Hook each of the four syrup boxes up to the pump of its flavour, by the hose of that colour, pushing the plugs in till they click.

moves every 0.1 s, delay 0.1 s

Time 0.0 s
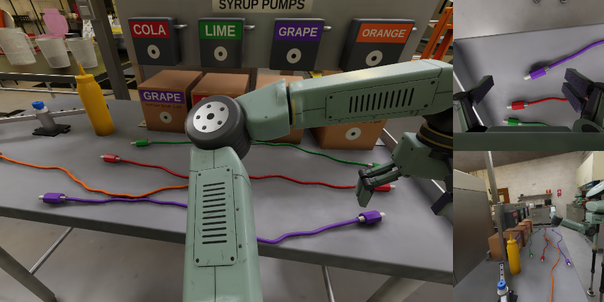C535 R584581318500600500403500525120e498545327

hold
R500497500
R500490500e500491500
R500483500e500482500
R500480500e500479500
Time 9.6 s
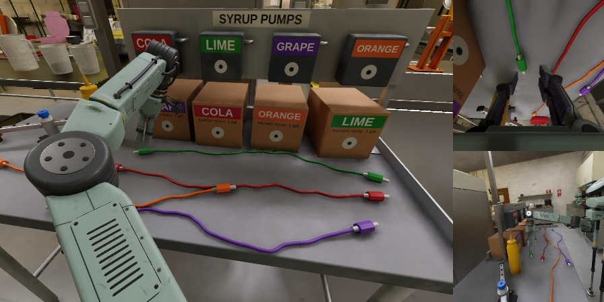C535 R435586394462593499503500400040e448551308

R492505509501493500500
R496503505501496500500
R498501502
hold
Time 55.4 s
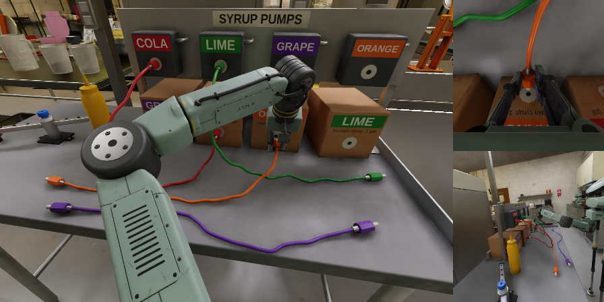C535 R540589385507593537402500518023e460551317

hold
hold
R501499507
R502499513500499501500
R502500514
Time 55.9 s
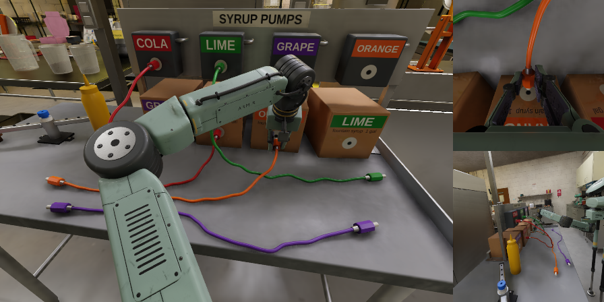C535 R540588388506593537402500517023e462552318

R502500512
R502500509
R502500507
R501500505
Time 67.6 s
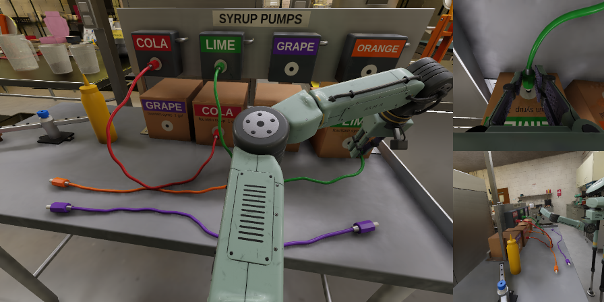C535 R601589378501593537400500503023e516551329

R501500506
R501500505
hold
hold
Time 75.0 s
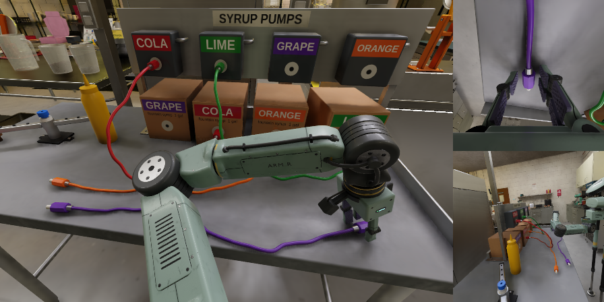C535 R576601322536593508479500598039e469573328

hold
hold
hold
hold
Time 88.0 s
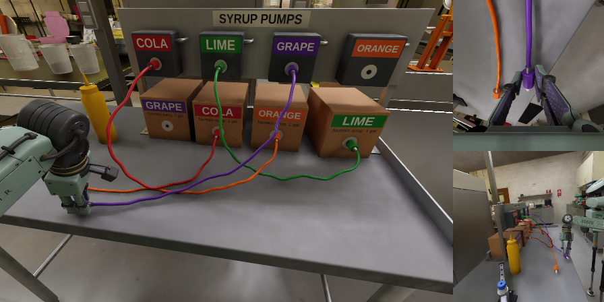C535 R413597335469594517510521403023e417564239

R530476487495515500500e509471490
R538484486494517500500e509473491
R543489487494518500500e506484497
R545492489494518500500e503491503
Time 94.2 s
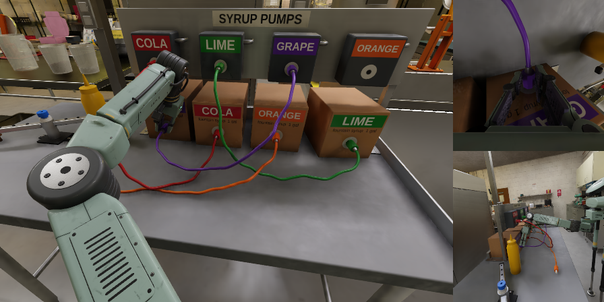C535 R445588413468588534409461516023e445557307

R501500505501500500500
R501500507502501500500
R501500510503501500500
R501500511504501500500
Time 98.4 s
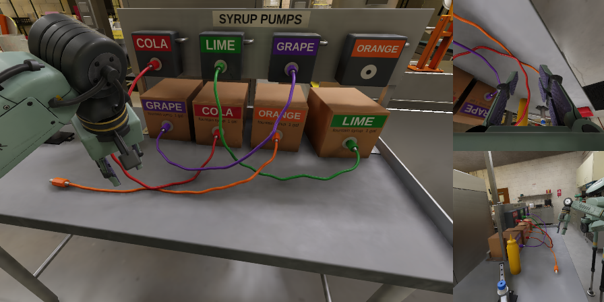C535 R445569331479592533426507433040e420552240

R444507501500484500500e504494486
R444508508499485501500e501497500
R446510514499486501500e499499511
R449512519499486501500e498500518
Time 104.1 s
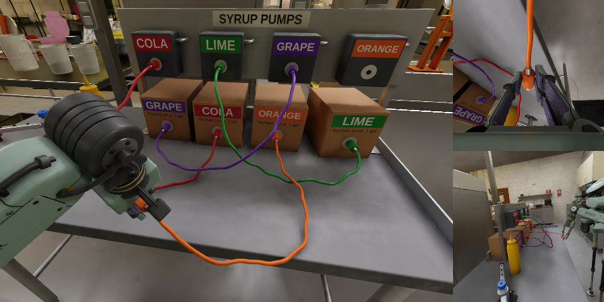C535 R460584322485590541437523426024e418564230

R556491499503510496500
R555490501503509496500
R556489502502509496500e503483538
R557489502502510496500e505483542
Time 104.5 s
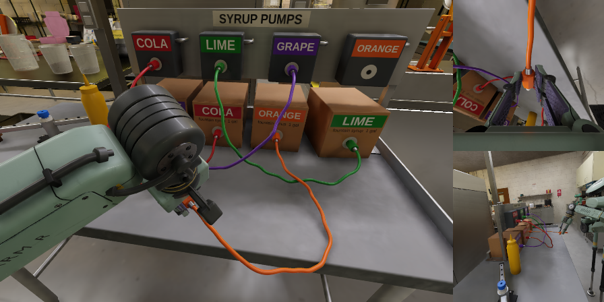C535 R484580322495588546428529437024e419556239

R555489502502510496500e508481539
R555488503503509496500e512477537
R555487504503509495500e515479539
R556486506502510495500e517489554
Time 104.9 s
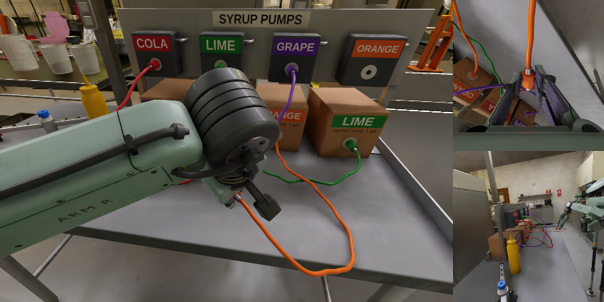C535 R507575323505587549422534448023e423547256

R554486507502510495500e520499565
R554485508502510495500e525502567
R553484509502510496500e530500562
R552484510502509496500e534502557
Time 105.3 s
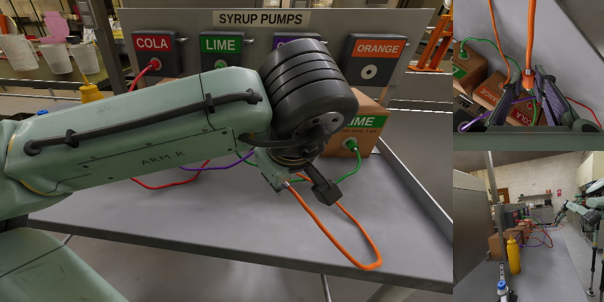C535 R530569325518585550418541460023e432544281

R551483511503509495500e536501549
R552482513502510495500e538505547
R549481514502510495500e537503538
R549481517502511495500e538507536
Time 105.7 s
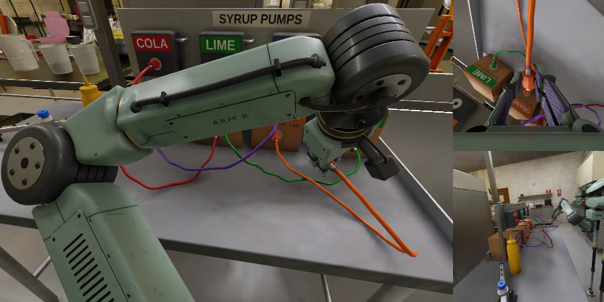C535 R552561331530582548416546473023e448544303

R547479520502511494500e538510534
R543478525501510494500
R541477529501511494500
R535476533502511494500
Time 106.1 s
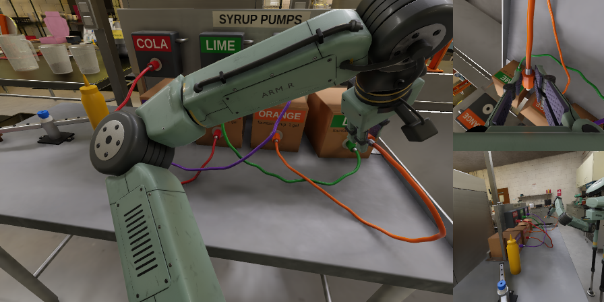C535 R572552340543579543416553487023e465547317

R531474538502511494500
R526475541501510494500e525504511
R523476542501510494500e525502509
R520478544501509495500e526503509
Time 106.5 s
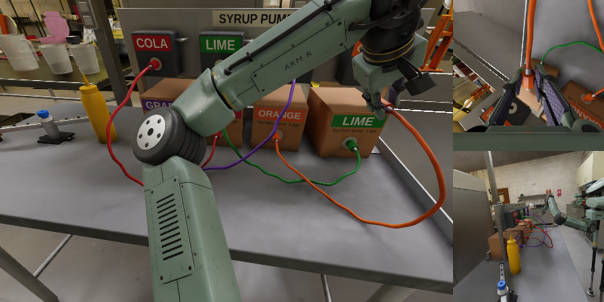C535 R585541356556575536419559501023e477548324

R517482544501508495500e527503509
R512489540501506496500e523503507
R507495534501504497500e517503505
R502498523501502498500e510501503
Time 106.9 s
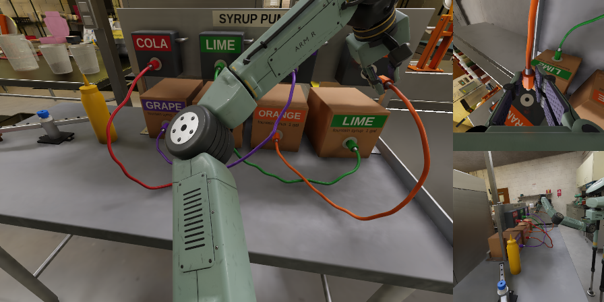C535 R592535373563572529423564510023e489549328

R500498514
R500499507
R500499502500500500500
hold
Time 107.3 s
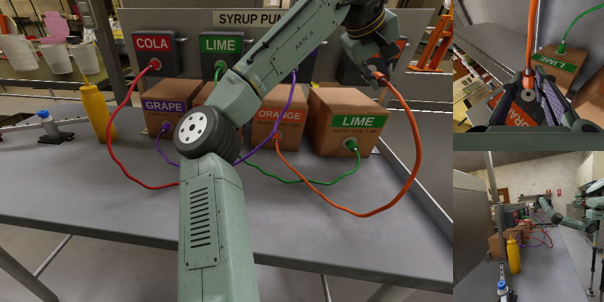C535 R593535379565571528424564511023e493550328

hold
hold
R500500507500501500500
R501500513
R502500514
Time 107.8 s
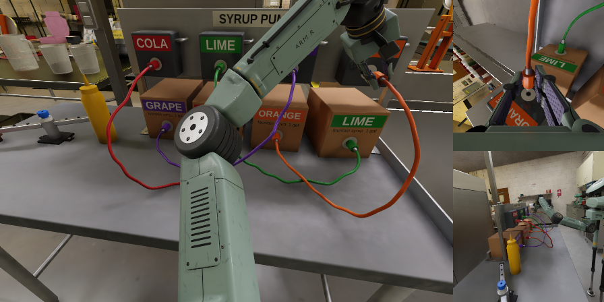C535 R593535381565571527424564512023e495550329

R502500512500500499500
R501500509
R501500507
R501500506
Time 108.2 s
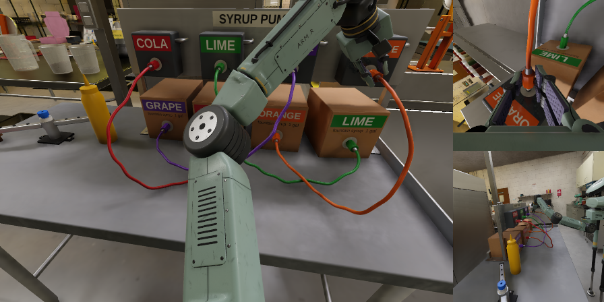C535 R594535385565571527425565512023e497550329

R501500505
hold
hold
hold
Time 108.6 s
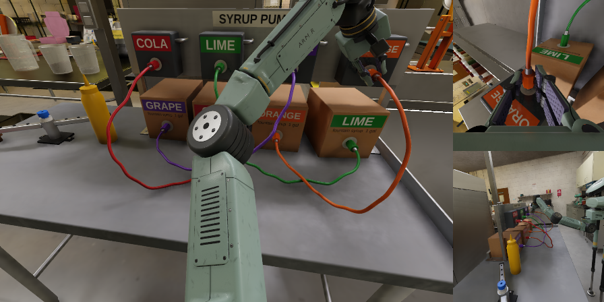C535 R594535387565571526425565512023e498549329

R500499506501499500500
R501499510502499500500
R501500513503498499500
R501500514
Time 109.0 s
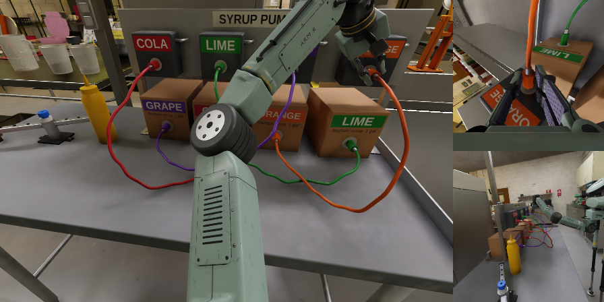C535 R594535389565571527424564512023e500549329

R501499514503497499500
R502499516
hold
R501500515
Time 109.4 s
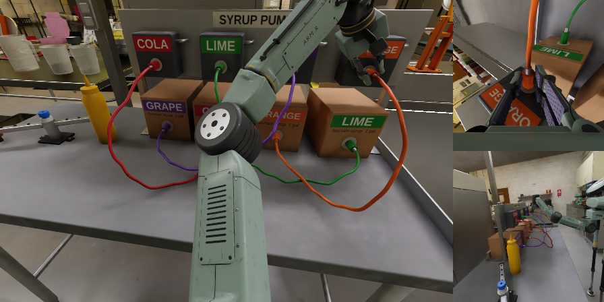C535 R595535390564572526423563511024e502549330

hold
hold
hold
hold
R500500506503499498500
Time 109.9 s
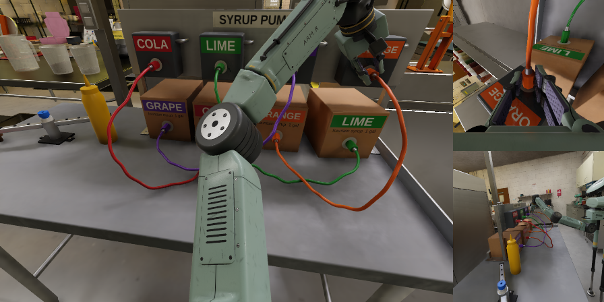C535 R595535390564572527424564511023e502549329

R499500500501501498500e493500500
R498500498500501499500
hold
R499499499
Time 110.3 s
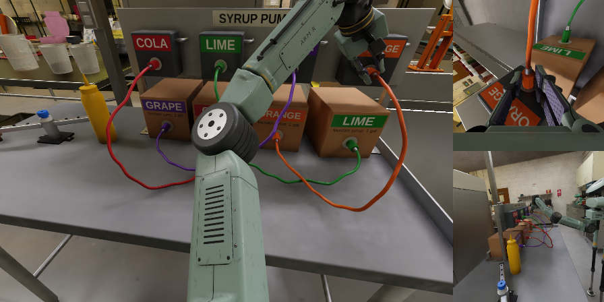C535 R595535390565571527425565513023e500548329

hold
hold
R499499498500500500516
hold
hold
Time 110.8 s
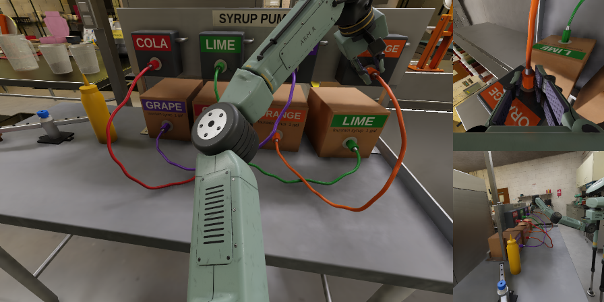C535 R595535390565571527425565513025e500548329

hold
hold
hold
R499499500
R496496499
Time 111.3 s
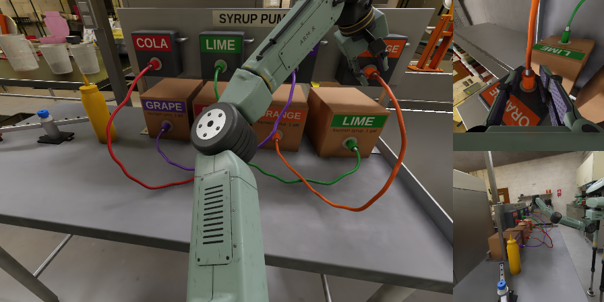C535 R594535389565571527425565513040e500548329

R490491496
R481484488
R473480479
R468482469
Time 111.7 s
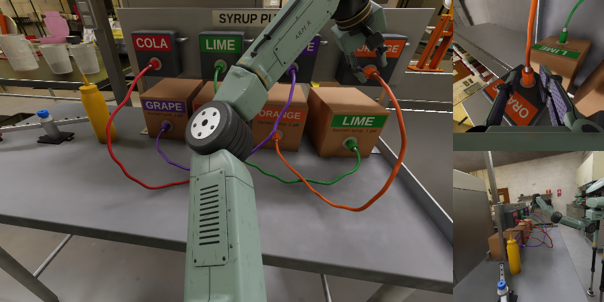C535 R590531387565571527425565513040e497547328

R466486463499500500540e462497492
R466487461499500500540
R466487459499501501540
R466488459500501501538
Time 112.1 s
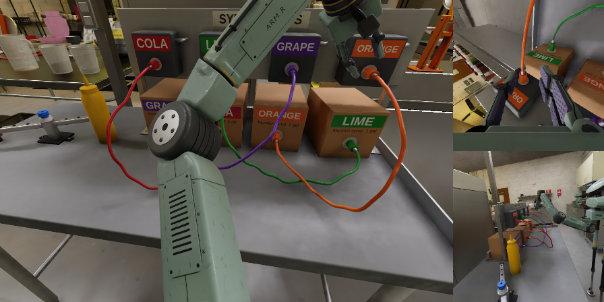C535 R576524372566570527425565512047e481546325

R466488460e469498486
R466488460499500500500e470497485
R468488462e475498486
R473490468e481499489
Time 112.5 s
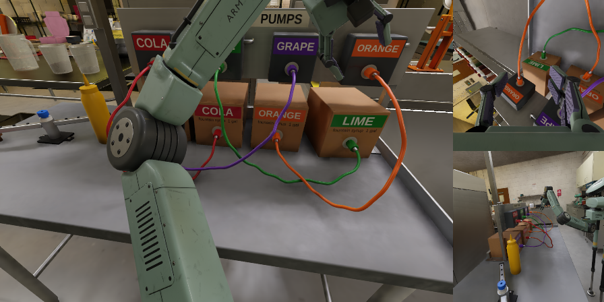C535 R561519355565571528425565512081e468546319

R479492475e486499491
R486494483
R492497489
R496499496
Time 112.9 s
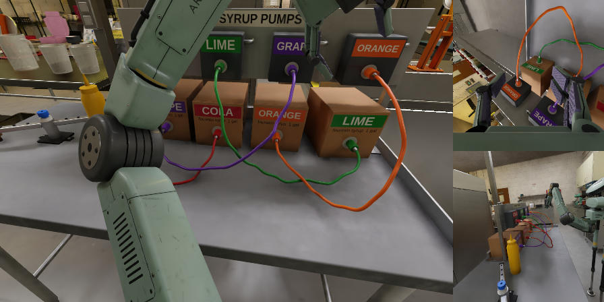C535 R552515344565571527425565512085e461545315

hold
R500500500
hold
hold
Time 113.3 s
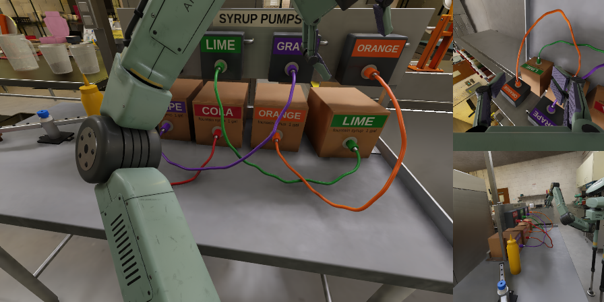C535 R551515343565571527425565512085e460545314

hold
hold
hold
hold
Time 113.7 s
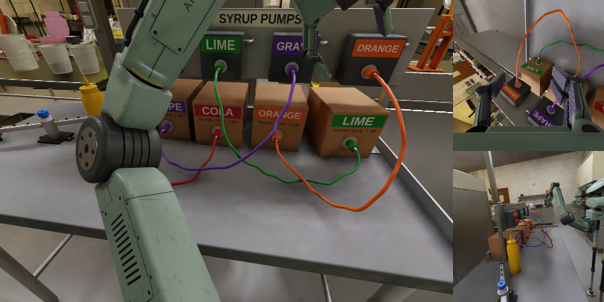C535 R551515343565571527425565512085e461545314

hold
hold
hold
hold
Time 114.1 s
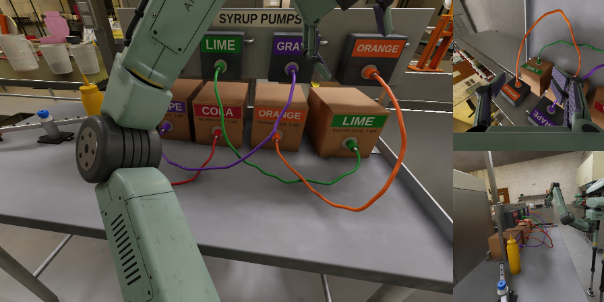C535 R551515343565571527425565512085e460545314

done
